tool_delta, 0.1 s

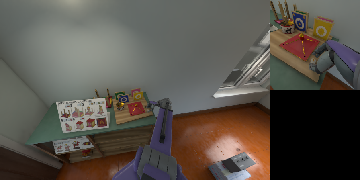R 145 789 616, -43 88 -20, -41 1 91, 31, tips 15 25 122, 21 70 123, 4 70 123, -12 71 120, -27 73 108. Base. Camera 860, 0 65 76, 100 0 0

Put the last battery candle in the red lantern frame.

R492500514500500500500t500500500i500500500m500500500r500500500l500500500
